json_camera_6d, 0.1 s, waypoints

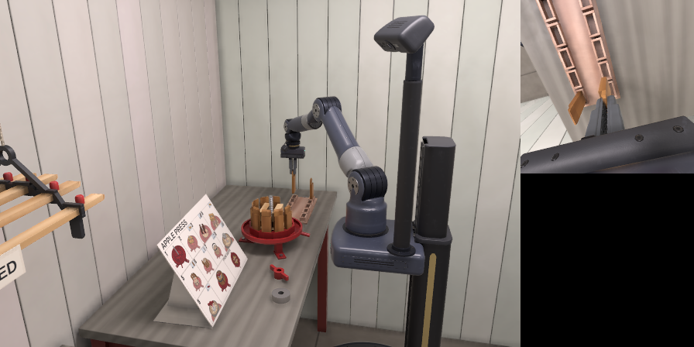R 158 -10 2139, 3 95 31, -97 -5 24, 5. Base. Camera 817, -3 -95 -31
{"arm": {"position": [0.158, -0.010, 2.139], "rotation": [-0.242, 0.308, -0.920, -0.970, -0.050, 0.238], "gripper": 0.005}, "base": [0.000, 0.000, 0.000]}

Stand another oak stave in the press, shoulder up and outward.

{"arm": {"position": [0.150, 0.004, 2.056], "rotation": [-0.265, 0.306, -0.915, -0.964, -0.055, 0.261], "gripper": 0.000}, "base": [0.000, -0.001, 0.000]}
